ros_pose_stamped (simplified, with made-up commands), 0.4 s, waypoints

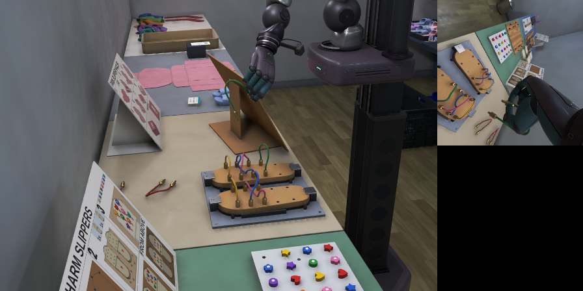R 410 262 277, 55 -7 -83, -4 99 -11, 1, tips 17 33 107, 19 54 109, 7 45 62, -10 43 56, -22 42 51. Base. Camera 629 1441 689, -10 -90 -42, -99 13 -4
pose: {position: {x: 0.4098, y: 0.2618, z: 0.2768}, orientation: {x: -0.035, y: 0.957, z: -0.048, w: 0.285}}
gripper: {position: 0.0011}
thumb: {thumb_x: 0.0172, thumb_y: 0.0335, thumb_z: 0.1071}
index: {index_x: 0.0187, index_y: 0.0543, index_z: 0.1088}
middle: {middle_x: 0.0067, middle_y: 0.0449, middle_z: 0.0624}
ring: {ring_x: -0.0100, ring_y: 0.0432, ring_z: 0.0556}
little: {little_x: -0.0219, little_y: 0.0421, little_z: 0.0506}
base: {forward: 0.0000, left: 0.0000, turn_left: 0.000}

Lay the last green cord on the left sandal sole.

pose: {position: {x: 0.3713, y: 0.3330, z: 0.2607}, orientation: {x: 0.122, y: 0.946, z: -0.068, w: 0.291}}
gripper: {position: 0.0000}
thumb: {thumb_x: 0.0187, thumb_y: 0.0475, thumb_z: 0.0981}
index: {index_x: 0.0227, index_y: 0.0373, index_z: 0.0958}
middle: {middle_x: 0.0067, middle_y: 0.0444, middle_z: 0.0629}
ring: {ring_x: -0.0101, ring_y: 0.0435, ring_z: 0.0554}
little: {little_x: -0.0215, little_y: 0.0421, little_z: 0.0506}
base: {forward: 0.0001, left: 0.0000, turn_left: 0.000}
